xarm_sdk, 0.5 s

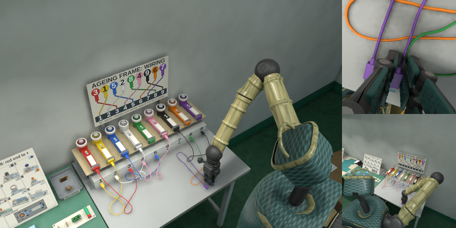R 499 -190 23, -1 0 -100, -9 -100 0, 15. Camera -10 711 1464, 49 -54 -68, -73 -69 2
arm.set_servo_cartesian([498.8, -190.3, 22.8, -179.8, 0.3, -5.0])
arm.set_gripper_position(113)

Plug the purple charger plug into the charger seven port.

arm.set_servo_cartesian([524.6, -187.3, 69.7, -179.9, 0.0, 15.6])
arm.set_gripper_position(0)
